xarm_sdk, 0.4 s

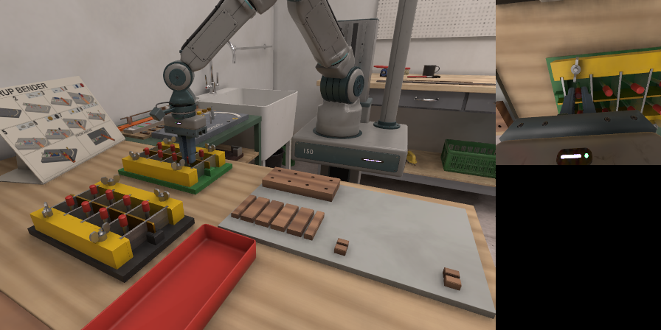R 465 -329 75, 0 -1 -100, -2 -100 1, 12. Base. Camera 1043 167 371, -81 -43 -40, -46 89 -3
arm.set_servo_cartesian([465.3, -329.4, 74.7, 179.5, 0.1, -1.0])
arm.set_gripper_position(96)
base.move(0.0, 0.0, 0.0)

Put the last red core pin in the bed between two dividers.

arm.set_servo_cartesian([465.4, -329.5, 72.6, 179.8, 0.5, -1.0])
arm.set_gripper_position(204)
